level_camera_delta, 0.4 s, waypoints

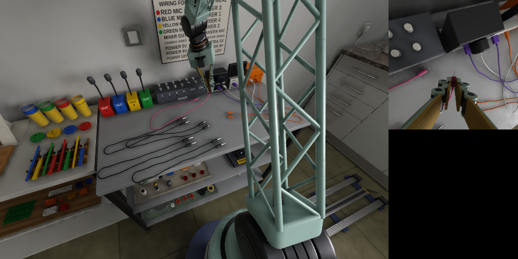R 90 504 791, 27 96 6, 95 -26 -15, 10. Base. Head -22 47. Camera 607, 0 74 68, 100 0 0

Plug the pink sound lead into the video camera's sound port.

R536514525502454484490 B500500500
